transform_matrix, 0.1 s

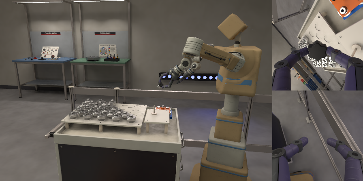R 480 -322 161, 66 -11 -74, -16 -99 0, 38, tips 0 -28 146, 0 27 147. L 475 251 273, 70 -4 -71, -63 43 -65, 33, tips 0 25 145, 0 -25 146. Base. Camera 56 1601 623, 40 -87 -27, -91 -42 0
right matrix: 0.733 -0.160 0.661 0.480 -0.121 -0.987 -0.105 -0.322 0.669 -0.003 -0.743 0.161; gripper: 0.038; thumb: 0.000 -0.028 0.146; index: 0.000 0.027 0.147
left matrix: -0.330 -0.631 0.702 0.475 -0.904 0.426 -0.041 0.251 -0.273 -0.648 -0.711 0.273; gripper: 0.033; thumb: 0.000 0.025 0.145; index: 0.000 -0.025 0.146
base: 0.000 0.000 0.000

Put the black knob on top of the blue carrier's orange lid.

right matrix: 0.733 -0.161 0.660 0.480 -0.121 -0.987 -0.107 -0.322 0.669 -0.002 -0.743 0.161; index: 0.000 0.027 0.146
left matrix: -0.330 -0.630 0.703 0.475 -0.904 0.425 -0.043 0.251 -0.272 -0.649 -0.710 0.273; gripper: 0.018; thumb: 0.000 0.001 0.136; index: 0.000 0.009 0.131
base: -0.002 -0.001 -0.084
